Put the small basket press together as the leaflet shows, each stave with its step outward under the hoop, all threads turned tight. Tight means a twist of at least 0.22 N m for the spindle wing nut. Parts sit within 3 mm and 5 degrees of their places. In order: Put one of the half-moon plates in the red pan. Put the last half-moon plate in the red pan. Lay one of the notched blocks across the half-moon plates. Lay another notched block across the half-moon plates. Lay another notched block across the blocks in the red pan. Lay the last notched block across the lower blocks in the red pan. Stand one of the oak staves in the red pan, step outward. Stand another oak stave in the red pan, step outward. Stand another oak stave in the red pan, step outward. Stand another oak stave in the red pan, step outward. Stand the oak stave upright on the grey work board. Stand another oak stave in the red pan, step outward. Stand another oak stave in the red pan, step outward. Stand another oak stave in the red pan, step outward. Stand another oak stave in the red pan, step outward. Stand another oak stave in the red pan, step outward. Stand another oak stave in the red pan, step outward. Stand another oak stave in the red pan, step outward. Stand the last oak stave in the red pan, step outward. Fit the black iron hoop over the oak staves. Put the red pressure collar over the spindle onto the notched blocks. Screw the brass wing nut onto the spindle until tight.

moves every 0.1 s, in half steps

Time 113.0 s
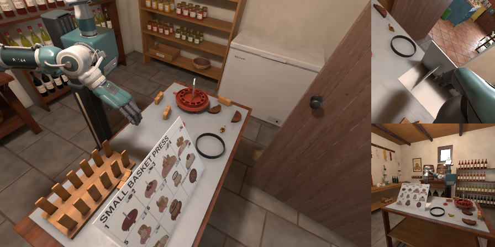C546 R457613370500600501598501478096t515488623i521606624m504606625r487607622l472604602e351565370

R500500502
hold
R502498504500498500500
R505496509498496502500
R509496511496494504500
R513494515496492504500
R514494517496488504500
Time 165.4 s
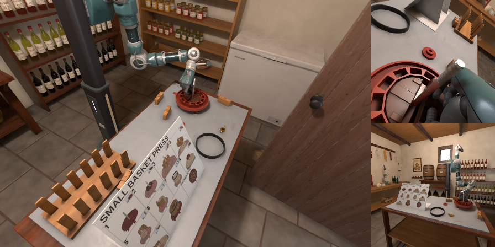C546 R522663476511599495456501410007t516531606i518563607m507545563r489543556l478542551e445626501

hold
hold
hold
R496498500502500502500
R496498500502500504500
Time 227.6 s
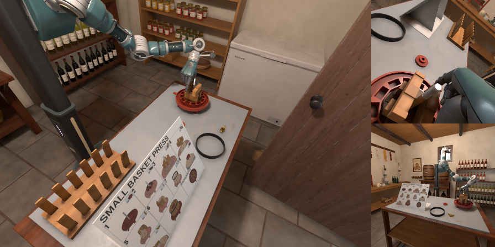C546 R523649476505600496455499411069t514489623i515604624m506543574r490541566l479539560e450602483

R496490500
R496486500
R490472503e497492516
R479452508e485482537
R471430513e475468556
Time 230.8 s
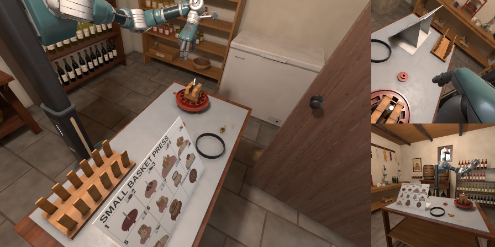C546 R516603479505600496455499411096t515487623i523604625m506606625r490541566l479539560e445580509

R496552498e502548496
R496546498e504544496
R496538500e504538498
R496536500e504536498
R496536500e504536498
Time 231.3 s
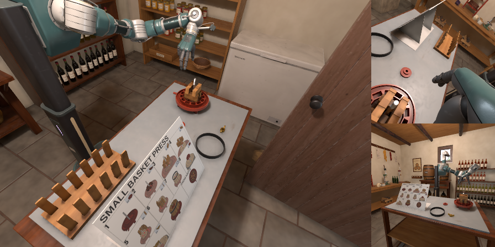C546 R516616479505600496455499411096t515487623i523604625m506606625r490541566l479539560e445591509

R496534498e506536499
R496536498e506538499
R498538500e506538499
R498538500e506538499
R496538498e504538498
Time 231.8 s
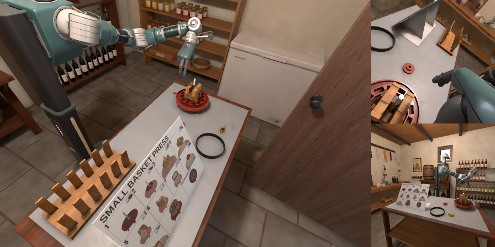C546 R516627479505600496455499411096t515487623i523604625m506606625r490541566l479539560e445602509

R496534498e504536498
R496534500e504536498
R498536500e504536498
R498532500e506534501
R496520500e506528501
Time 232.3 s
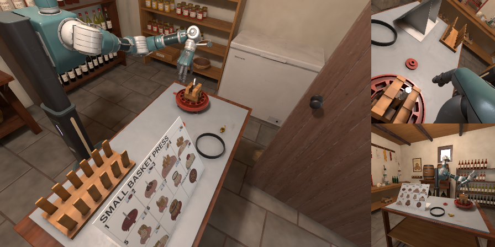C546 R516637479505600496455499411096t515487623i523604625m506606625r490541566l479539560e445612509

hold
hold
hold
hold
hold
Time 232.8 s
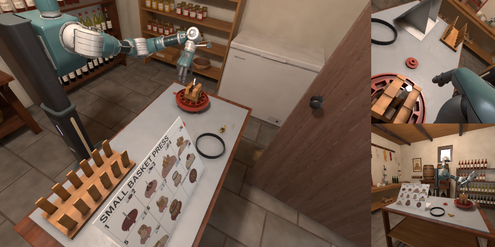C546 R516637479505600496455499411096t515487623i523604625m506606625r490541566l479539560e445613509

R487500485500506500500t500508502i500497501m500497500
R473502465500512502500t500514502i500491501m500491500e496504502
R451502439502524502500t500516501i500489500m500488500e492504503
R433502418502534500500t500511500m500488500e492506501
R423504402500540500500t500509499i500497498m500488500e496510496
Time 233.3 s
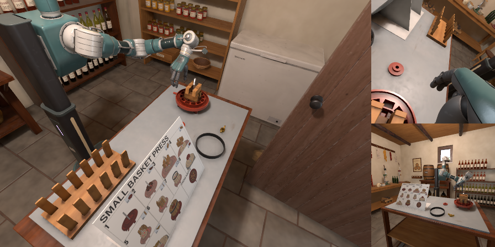C546 R507638468504600496441500419074t515504625i523592626m506594625r490541566l479539560e443614510

R419504398500542502500t500511500i500495499m500488500e503514492
R417504398502542502500t500514500i500489500m500488500e513516485
R417504396502542502500t500512500i500488500m500488500e524518480
R417504396500542502500t500510500i500488500m500488500e534506477
R417504396500544502500t500508500i500488500m500489500e545468490
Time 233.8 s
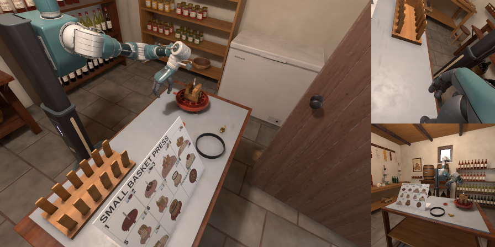C546 R485639437502600497413500450039t515521625i523577626m506574626r490541566l479539560e447618506

R417502396500544502500t500502500i500489500m500495500e563428494
R417504396502542502500t500503500i500495500m500496500e580406485
R417504396502542502500t500501500e594410460
R417506396500542502500t500507498i500498499m500495498r500500498l500500499e597452429
R417506396500542502500t500501500i500499500m500499500r500499500l500500499
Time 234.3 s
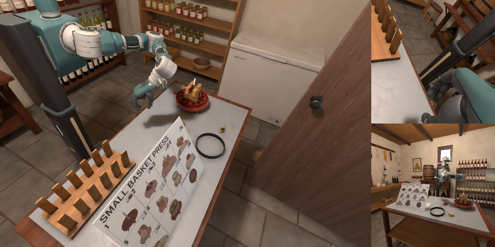C546 R464641410500600498401500487025t515527624i523569625m506567625r490541566l479539559e468599498

R417504396500542500500i500499500m500501500l500500501
R417502396500542500500r500500501l500500501
R417504396500542500500
R417504396500542500500
R419504398500542500500
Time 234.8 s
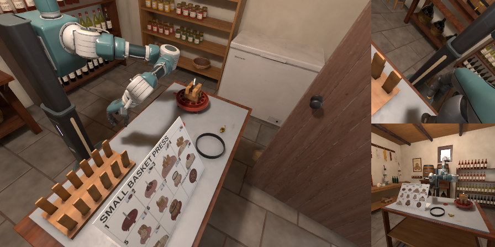C546 R445642385500600500402500522028t515525625i523569625m506568625r490540567l479539560e490600461

R424506407500538500500
R433510419500534500500
R453510445500522500500
R475510472498512500500
R491506491498504500500
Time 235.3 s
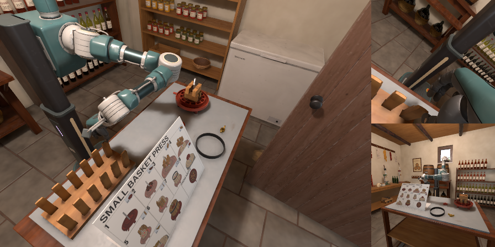C546 R430644366500600500411500547028t515525625i523569625m506569625r490540567l479539560e493595429

hold
hold
hold
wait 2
R500500504
hold
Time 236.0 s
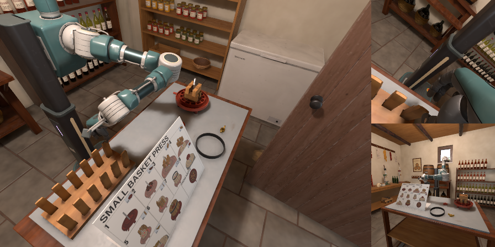C546 R431644367500600500411500546028t515525625i523569625m506569625r490540567l479539560e493595428

hold
hold
R500512498t500504500i500498500m500497500
R502524496t500506500i500495500m500495500
R502532498
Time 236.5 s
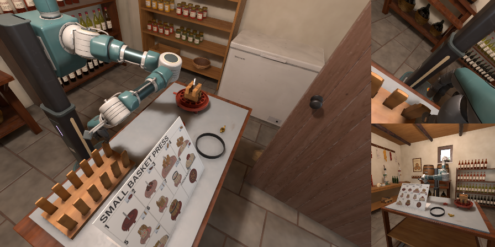C546 R431647366500600500411500546023t515528625i523567625m506566625r490540567l479539560e493595428

R500532500t500505500i500495500m500495500
R498524500t500505500i500495500m500495500
R498514500t500505500i500495500m500495500
Rt500505500i500495500m500495500
Rt500505500i500495500m500495500
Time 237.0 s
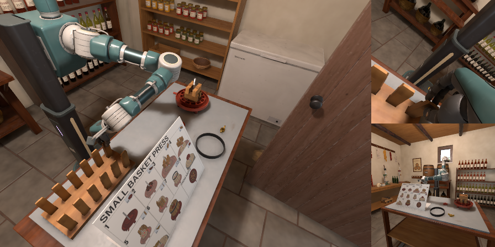C546 R431653366500600500411500546009t515535625i523559626m506559625r490540567l479539560e493594428

Rt499500500i500495500m501500500
Rt500504498i500498499m500499499
Rt500510497i499497499m500497498r500500498l500500498
Rt501515495i499496498m499494497r500500497l501500497
R498490502i499495498m500493497
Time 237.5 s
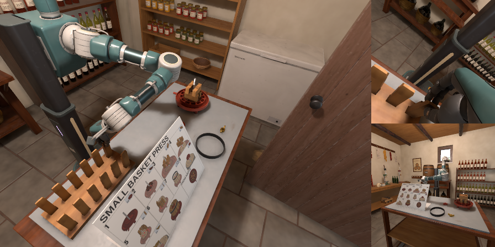C546 R431652366500600500411500546007t515536625i524558626m506558625r490540566l479539559e493594428

R498478502t502514495i499493497r500500497l501501497
R498466502r500500497
R498458502t501513496r500500497l500500498
R500464502500498500500r500500497l500500498
R505472507500494500500
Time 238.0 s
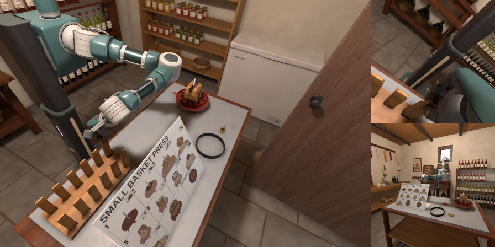C546 R432644366500600500411500546006t515537624i524557625m507558625r490540561l479540555e493595429

R518472522500478500500m499493497r500500497l500501498
R533468539500462500500
R549468557500446500500
R560470564500436500500t502513495r499501498l500501498
R564472568500430500500
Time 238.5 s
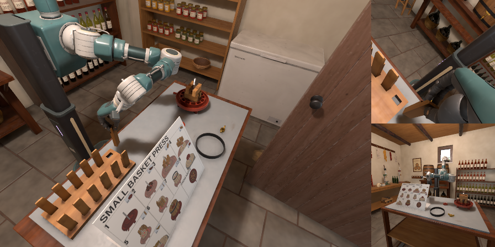C546 R442637377500600500400500509006t515537624i524557625m506558625r490540558l479541552e491600454

R562472568500428500500
R562472568502428498500r500502499
R562472566502430498500
R562472564500430500500
R562472564500430500500
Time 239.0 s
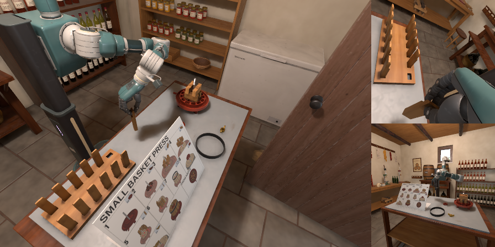C546 R459629395500600500416500446006t516537624i524557625m506558625r490542556l478542551e475601490

R562472566500430500500
R562472566500430500500
R562472566502430498500
R564472566502430498500
R564472564500430498500e436518536
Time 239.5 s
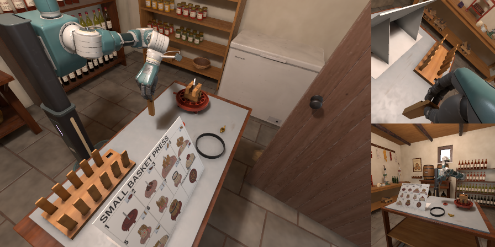C546 R477622414499600500466500406006t516537624i524557625m506558625r490542556l478542551e453597510

R562472566500430498500e450552515
R562474566500430500500e466562501
R562472566500428500500e483556488
R562472564500428498500e498554480
R562472564502430498500e513550473
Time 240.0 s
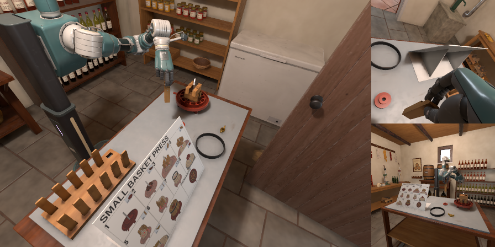C546 R494615432500600499531499405006t516537624i524557625m506558625r490542556l478542551e444611510

R564472566502430498500e523540470
R564470564502428500500e521510486
R562470564502428500500e518480500
R562470566502430498500e515464507
R562470566502430498500
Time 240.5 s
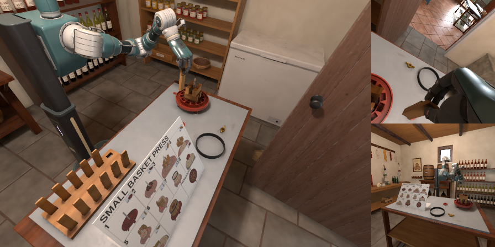C546 R511607450499600499583500444006t516537624i524557625m506558625r490542556l478542551e449611508

R562472564502430498500
R565472562502430498500
R565474562502430498500e528444499
R564482564502428498500e528446497
R562494564502428498500e531458489
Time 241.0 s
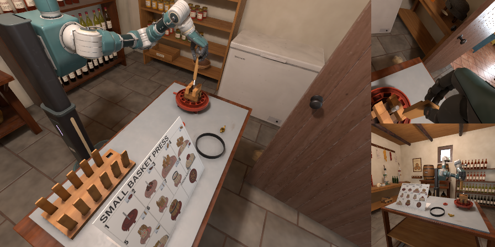C546 R528601469500600499600500506006t516537624i524557625m506558625r490542556l478542551e455598509

R561512562502432498500
R557524556502438500500
R542526542502452500500
R526518526502470498500
R509510511504486498500
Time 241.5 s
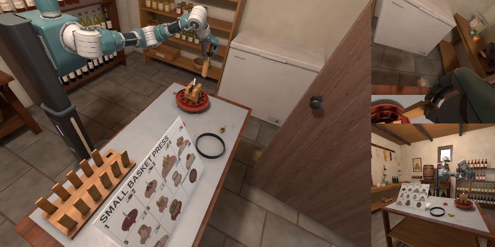C546 R541606482500600499586501551006t516537624i524557625m506558625r490542556l478542551e461595505

hold
R498498496
hold
R498500498
R496504500498500498500
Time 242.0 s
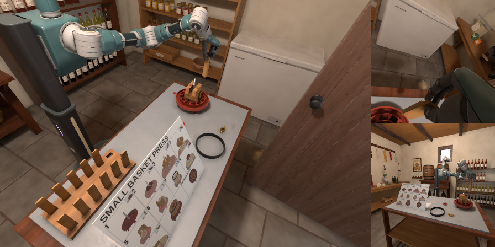C546 R542606483500600500584500554006t516537624i524557625m506558625r490542556l478542551e462595504

R494510499498500496500
R494532499
R494556499500498496500
R496580500
R496590500e478552500
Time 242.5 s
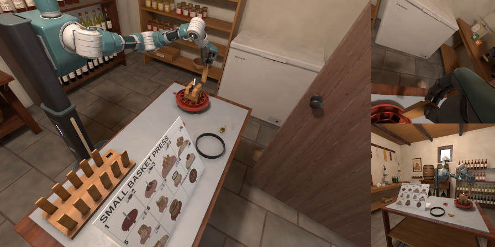C546 R542618483503600500583498555006t516537624i524557625m506558625r490542556l478542551e458603505

R496590500e478546500
R496576500
R496552500
R496530500
hold
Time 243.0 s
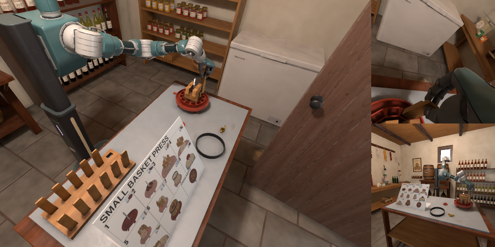C546 R541636483503600500583498555006t516537624i524557625m506558625r490542556l478542551e454612504

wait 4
R496498498
hold
hold
hold
R498500498
R498504498
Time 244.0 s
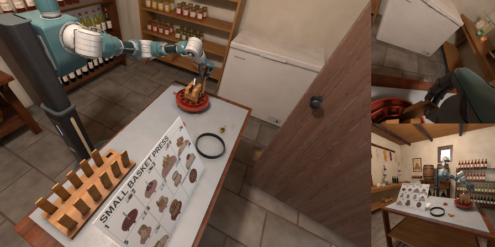C546 R541636483503600500583498555006t516537624i524557625m506558625r490542556l478542551e454612504

R498506500
R498508500
R498508500
R496510500
R496506500
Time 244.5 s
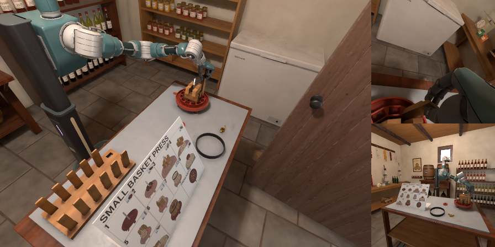C546 R541639483503600500583498555006t516537624i524557625m506558625r490542556l478542551e453614504

hold
hold
R498510500498500498500t501506499i499496499m500496499
R496522500t500499500i500499500m500499500
R496520500i500501500m500501500
